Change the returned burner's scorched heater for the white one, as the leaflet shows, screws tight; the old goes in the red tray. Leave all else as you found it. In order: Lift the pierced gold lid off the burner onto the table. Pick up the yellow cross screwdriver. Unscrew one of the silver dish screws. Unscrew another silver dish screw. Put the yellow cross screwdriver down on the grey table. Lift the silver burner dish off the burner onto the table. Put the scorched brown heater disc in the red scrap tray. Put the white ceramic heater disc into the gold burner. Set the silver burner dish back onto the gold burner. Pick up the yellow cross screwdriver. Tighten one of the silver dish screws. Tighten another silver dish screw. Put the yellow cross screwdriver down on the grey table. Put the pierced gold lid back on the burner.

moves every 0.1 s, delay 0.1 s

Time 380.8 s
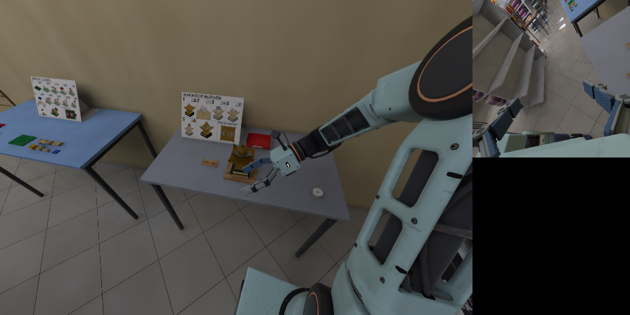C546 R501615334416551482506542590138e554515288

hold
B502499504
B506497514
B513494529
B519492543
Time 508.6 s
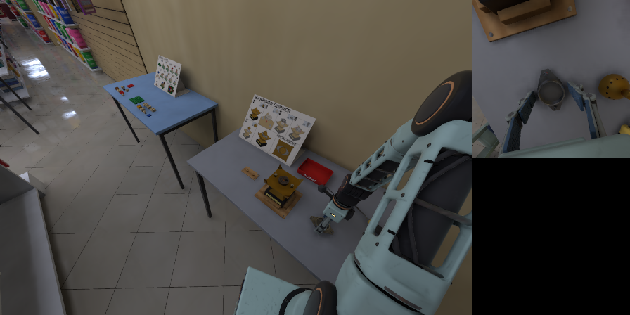C546 R592683327500600500570500572080e575531300

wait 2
R499485500
R499469501501501500490e492478478
R495455504502503500500
R492447506503505501500
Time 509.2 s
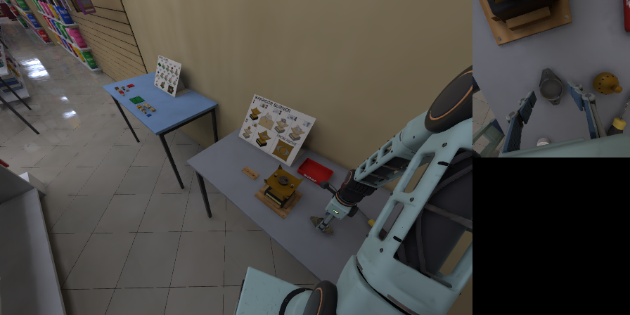C546 R591671328500600501571499570070e571523292

R488443509504507501500
R485443511505508501500
R478446515506511502500
R471452520508515503500
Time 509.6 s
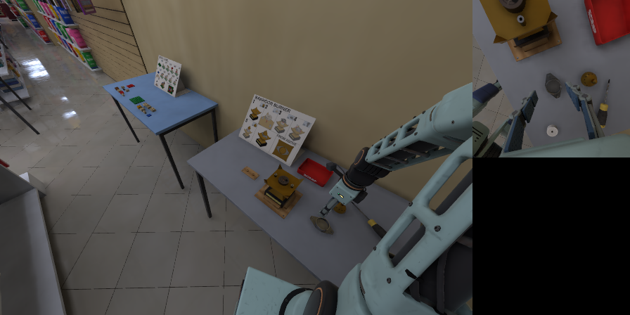C546 R584646332500600509580494560070e558510276

R463464528511519504500
R455477533514522506500
R451490535515523507500
R451498535514523508500
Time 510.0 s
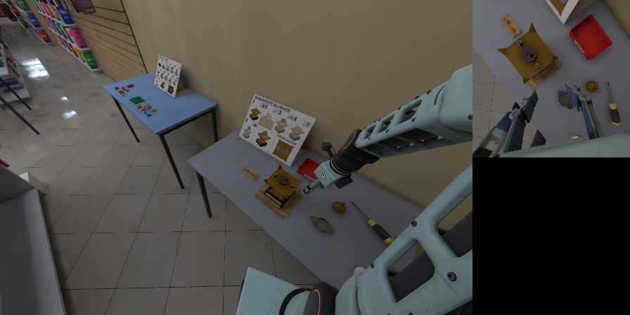C546 R563635347498595531596493527070e547505267

R455502532513521509500
R463503526511517508500
R479502514507509505500
R492500506
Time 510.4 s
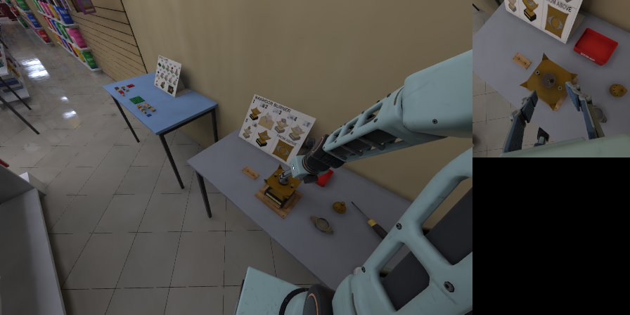C546 R551636355498590543600499507070e545506270

hold
hold
hold
hold
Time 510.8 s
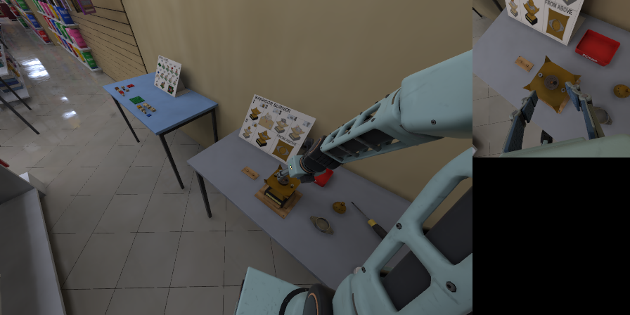C546 R550636356497590544600500507070e545506270

hold
R500510505
R499521510
R499526512
R499525512
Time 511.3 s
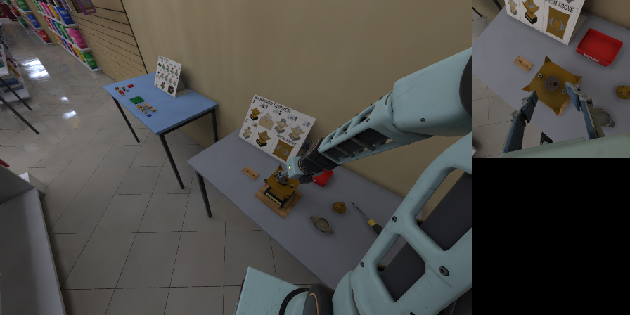C546 R550643359497590543600500507070e548509278

R499524512
R500522511
R500513507
hold
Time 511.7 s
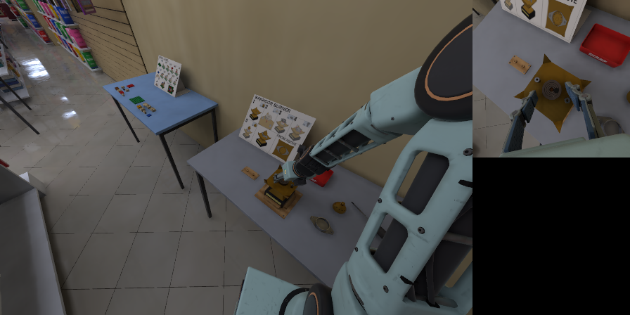C546 R550652363497590543600500507070e553514287

hold
R500500499500500500474
hold
hold
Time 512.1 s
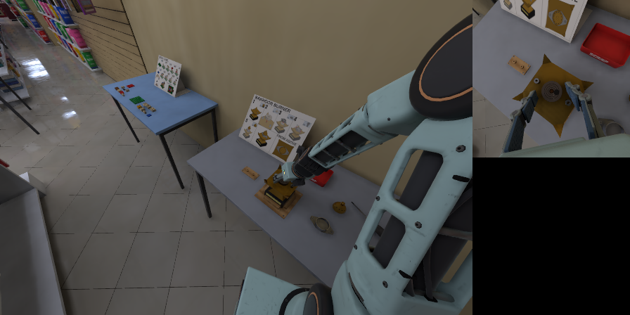C546 R550652363497590544600500507062e553514287

hold
hold
hold
R500500500500500500497
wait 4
R500488500
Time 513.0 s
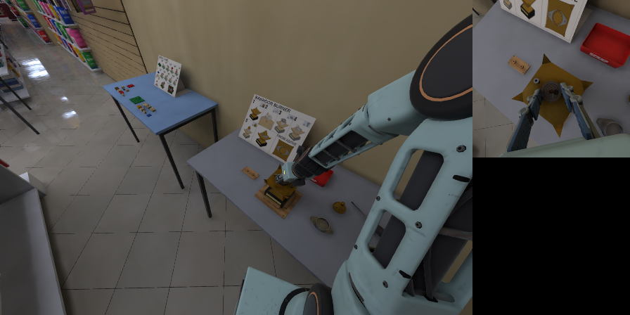C546 R550652363497590544600500507046e553514287

R500476500
R501472501
R505476504500501500500
R517484511e503498494
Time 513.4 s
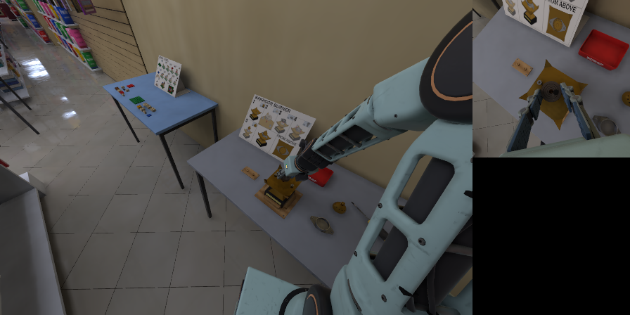C546 R552641365497590544600500507046e547510280

R529491518500501500500e514503504
R541496523
R545498527500501500500
R547499528500502500500
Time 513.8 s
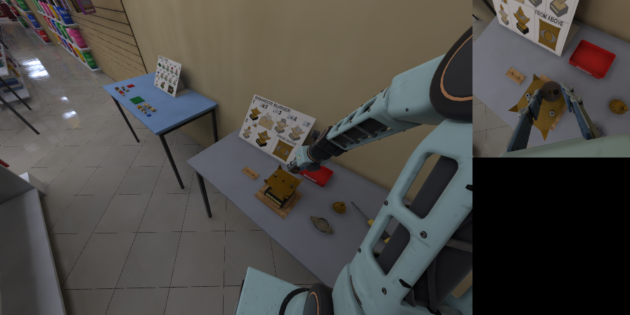C546 R567639373498590543600500505046e554513284

R548500528
R548502528501502500500
R547506528
R544514526501502499500
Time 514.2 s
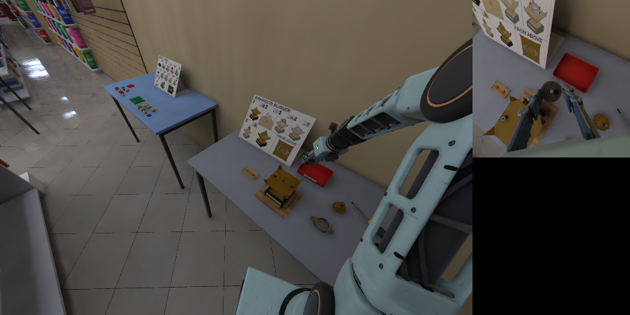C546 R587640386498590543600501503046e564521293

R542523524501502499500
R535534520
R528541516501501500500
R517540511e522531516
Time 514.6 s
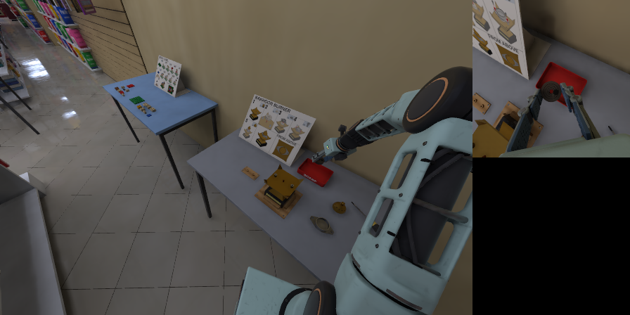C546 R604656395499590543600501501046e575535304

R510532507501501499500e516524511
R504517503
R500505501
hold
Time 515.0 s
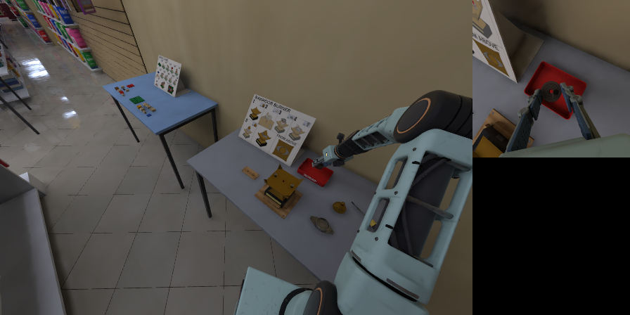C546 R606662397500590544600500501046e579541307

hold
hold
R502513504
R504525507
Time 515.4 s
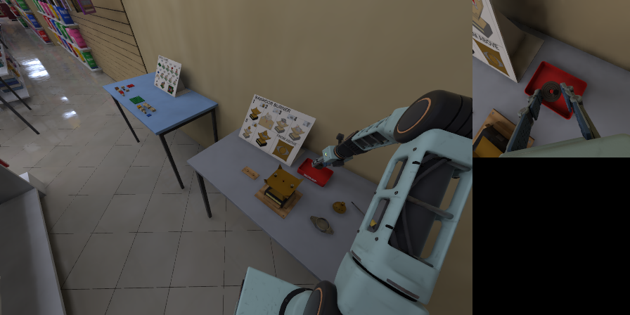C546 R606664398500590544600500501046e580542308

R504531507
R502529504
R500528501
R500525500500500500514
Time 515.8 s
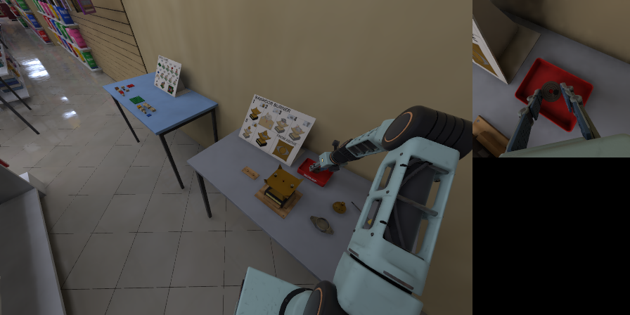C546 R607677399500590544600500501046e583552312

R500515499
R500505500
hold
R500500500
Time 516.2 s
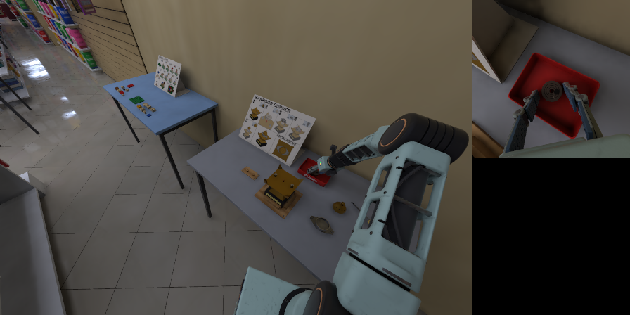C546 R607681399500590544600500501060e584555313

hold
hold
R500486497
R500470494500500500512
R501456491
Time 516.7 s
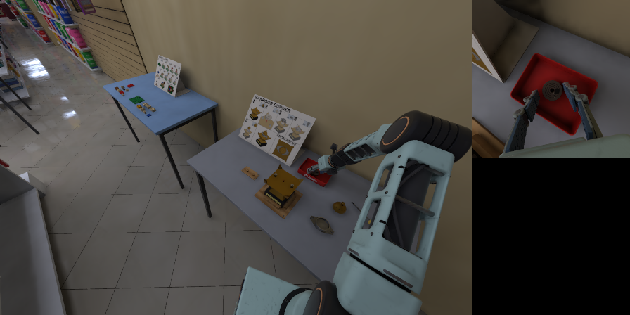C546 R607675398500590544600500501061e582550311

R500452486499501500500
R501457473498501501500e490462475
R501466458497502501500e495463469
R503480447496502501500
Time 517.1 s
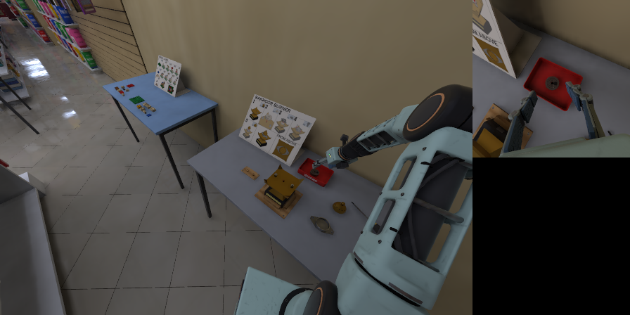C546 R607657386501591542600500499072e579534300

R502490443496502501500
R501497440496502501500
R501499439496502501500
R502501439496502501500
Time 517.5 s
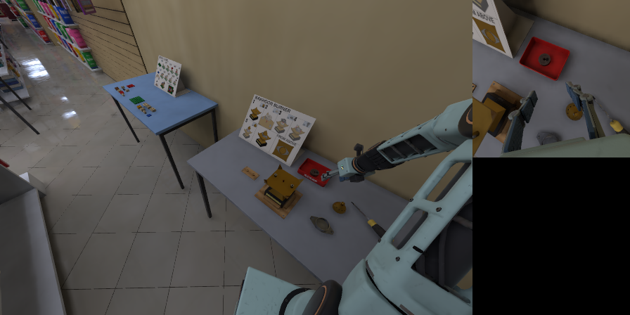C546 R608654361502593538600500495072e578523286

R502501439496502501500
R502500440496502501500
R502500440495502501500
R502501440495502501500e497489469
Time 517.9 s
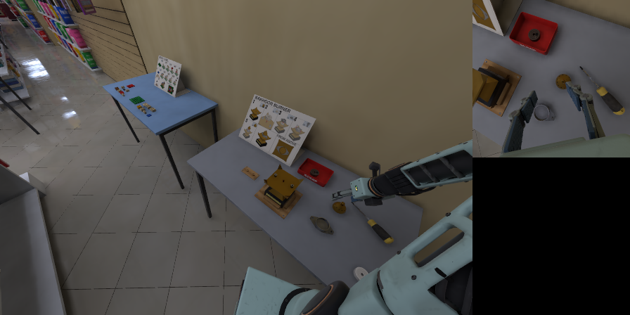C546 R609654335502594533600500492072e578516272

R502501440496502501500e497490469
R502500440496502501500e495490472
R501500441496502501500e493491474
R501501440496502501500
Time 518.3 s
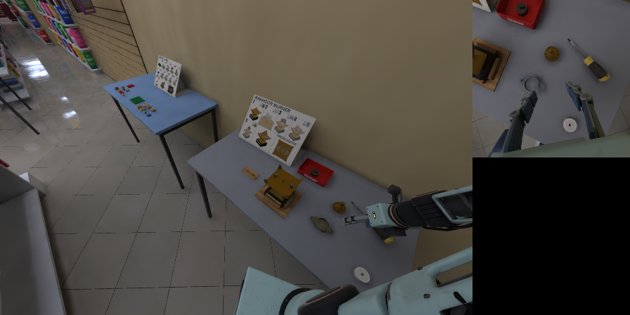C546 R610654309503596528599500489072e576512259

R502502439496502501500
R502506441496502500500
R502511445496502500500
R501518458
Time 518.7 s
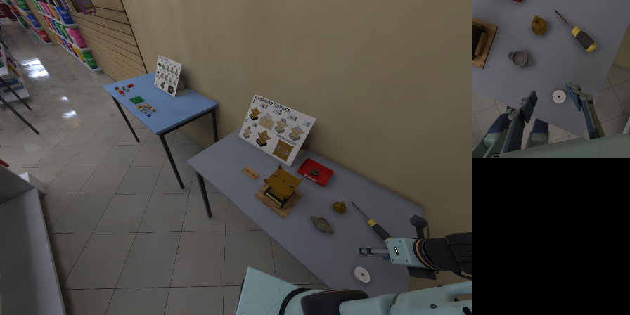C546 R611658282503597523599500486072e575510249

R501522473497501500500
R501516487
hold
hold
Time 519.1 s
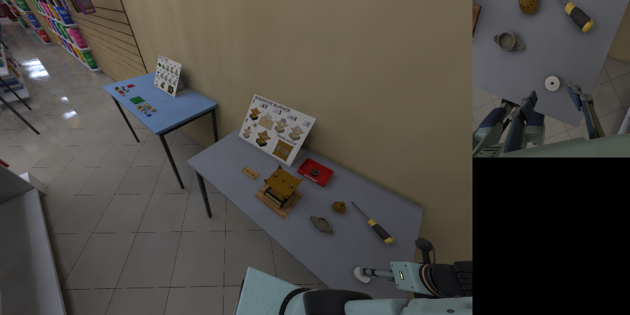C546 R612663277503598521599500485072e580513246

hold
hold
R501514501
R501528502
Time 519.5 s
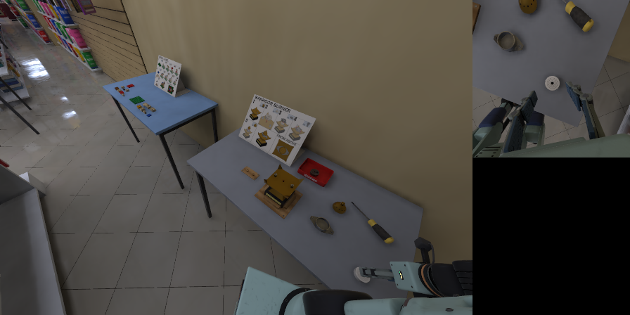C546 R612667277503598521599500485072e583515246

R502534504
R502532505
R501528505
R500524505
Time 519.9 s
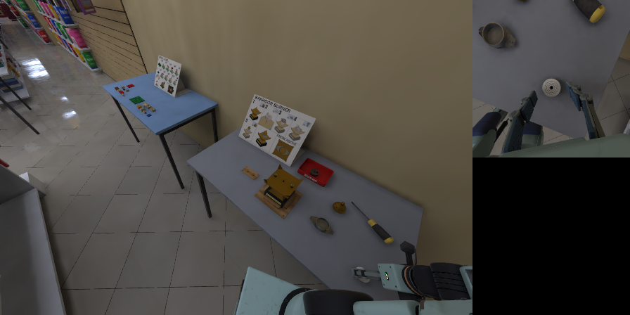C546 R612679279503598521599500485072e598526245

R500514503
hold
R500500500
R500500500500500500472
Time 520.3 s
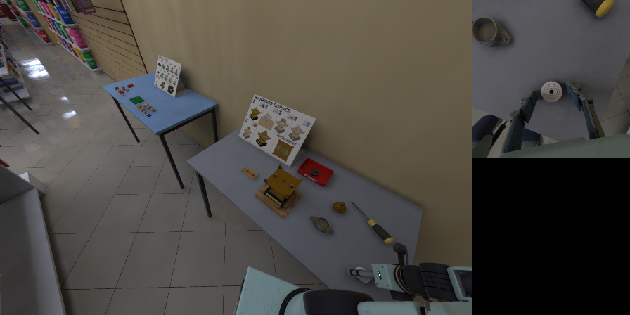C546 R612683279503598521599500485072e602529245

hold
hold
hold
hold
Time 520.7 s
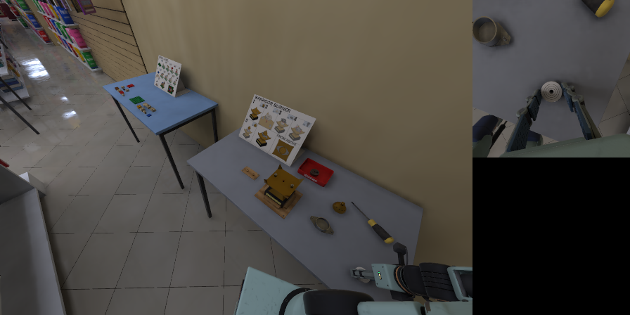C546 R612683279503598521599500485046e602529245

hold
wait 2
R499487501
R499473502
R496460506500499500500
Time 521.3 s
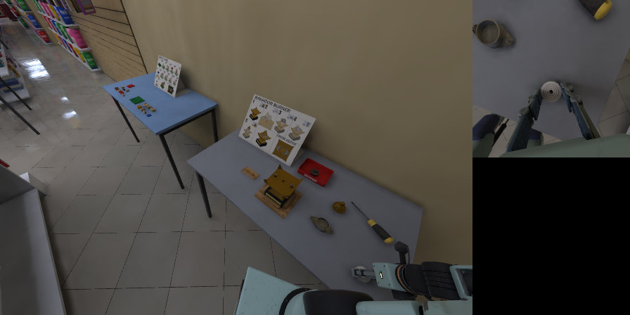C546 R612675280503598521599500485046e596524246

R493451510500498500500
R491447513500497500500e439464513
R490447515500497500500e438470509
R485452520499496501500e441477507
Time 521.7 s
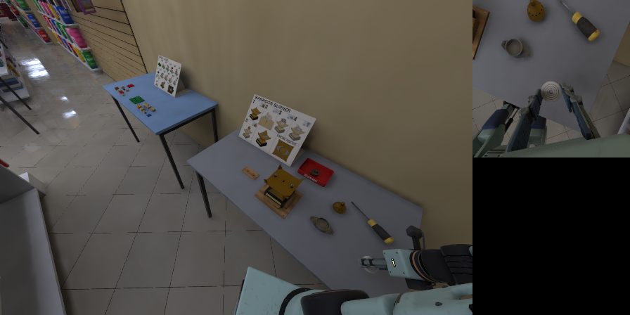C546 R608655285503598521599499489046e571509252

R479458528499495501500
R475469536500494501500
R471479541500494501500
R469489545500494500500
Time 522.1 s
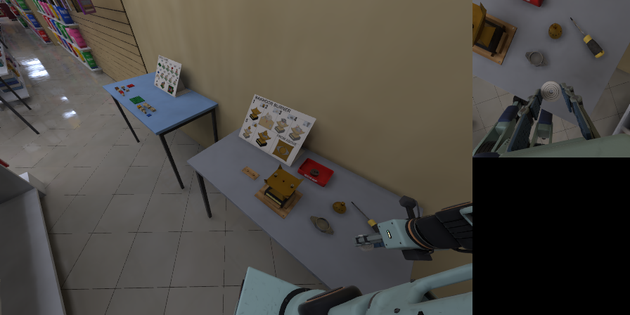C546 R598641300501598520600500496046e553504253

R468495546501493500500
R467499547501493501500
R467500547501494501500
R467500547501494500500
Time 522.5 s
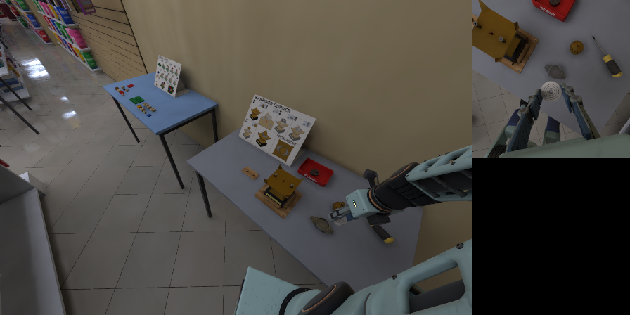C546 R581640322499598520600500507046e552504258

R466500547501493500500
R467500546501493501500
R467500547501494501500
R467501546501494500500e508509526
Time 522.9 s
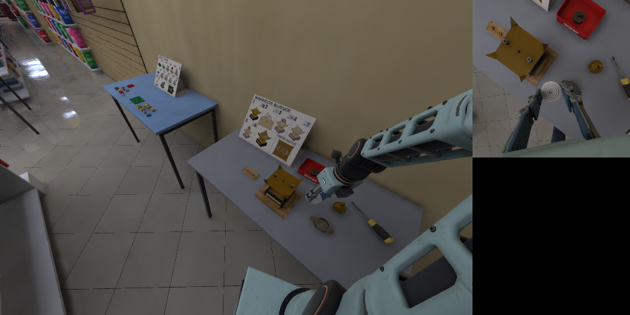C546 R569639339497598520599500515046e554507268

R467502546501493500500
R467504546501493501500
R468508544501494501500
R476514534501496500500e493513532
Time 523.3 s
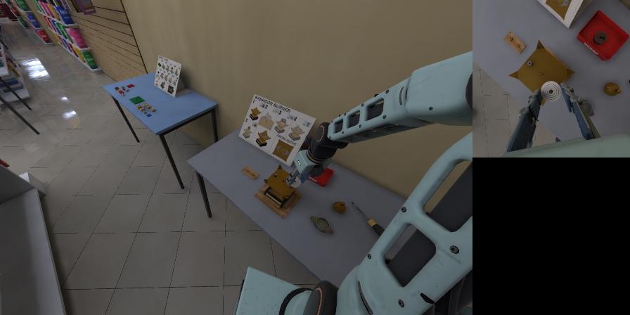C546 R553642361495598519597500526046e556512282

R485517522501497500500e489511526
R493511510e493506514
R499504502
R501500500
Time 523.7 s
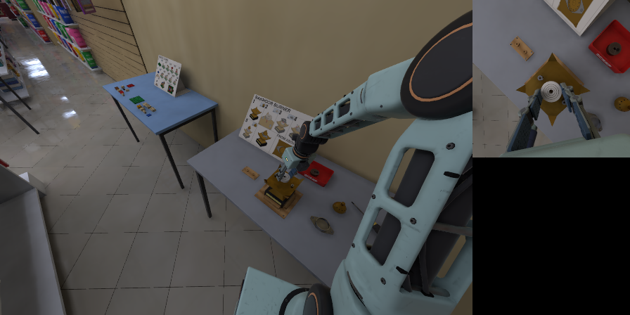C546 R550646365494598520596500528046e552515290

R500500500501500500500
hold
hold
R500504499
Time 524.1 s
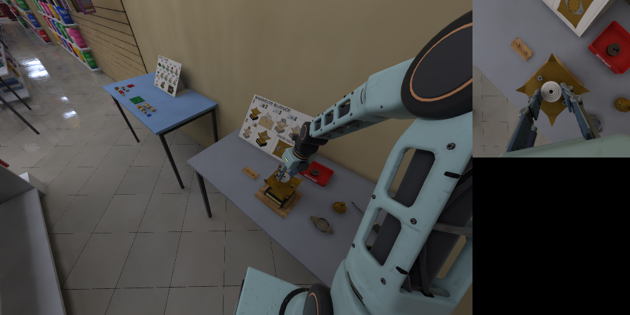C546 R550646365494598520596500528046e553515289

R500509499
R500511499e497504508
R500510500e496503507
R500509500e498503506
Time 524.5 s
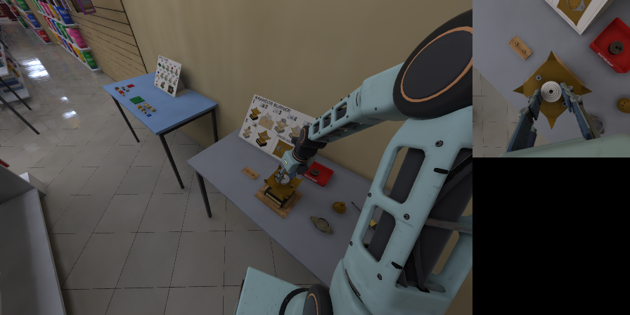C546 R550650364494598520596500528046e552517292

R500508500
R500505500
R500502500500500500497
hold
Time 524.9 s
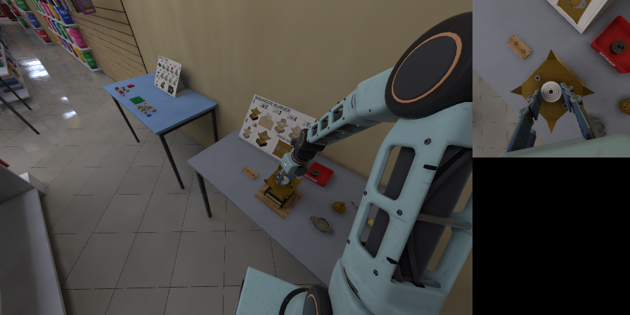C546 R550652365494598521596500528046e552517293

hold
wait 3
R499502500500500500522
hold
R500502500
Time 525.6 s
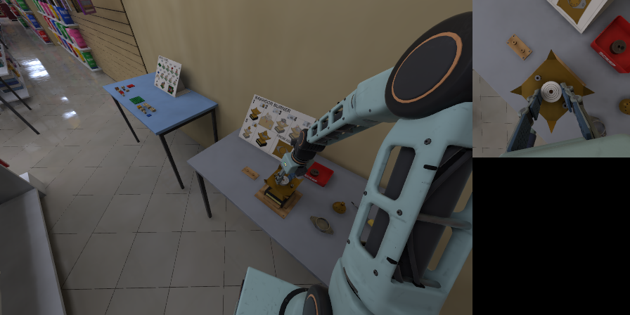C546 R550653364494598521596500527055e552517293

hold
hold
hold
R500492499
